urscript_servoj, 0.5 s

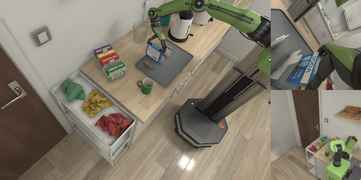R joints -62 95 42 86 4, 274 -628 170, 42 3 -90, -4 100 1, 96, tips 15 -19 119, 21 117 117, 4 117 119, -12 112 119. Torso joints 811. Base. Camera 1089 -212 1049, -44 -28 -85, -66 74 10
servoj([-1.0848, 1.6630, 0.7409, 1.5049, 0.0737])
rq_move(0)
set_thumb([0.015, -0.019, 0.119])
set_index([0.021, 0.117, 0.117])
set_middle([0.004, 0.117, 0.119])
set_ring([-0.012, 0.112, 0.119])
set_torso([0.811])
set_base([0.000, 0.000, 0.0000])

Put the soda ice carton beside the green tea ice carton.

servoj([-1.0868, 1.6601, 0.7552, 1.4821, 0.0693])
set_thumb([0.014, -0.004, 0.123])
set_index([0.021, 0.107, 0.121])
set_middle([0.004, 0.110, 0.120])
set_ring([-0.013, 0.112, 0.119])
set_torso([0.869])
set_base([0.000, 0.000, 0.0005])
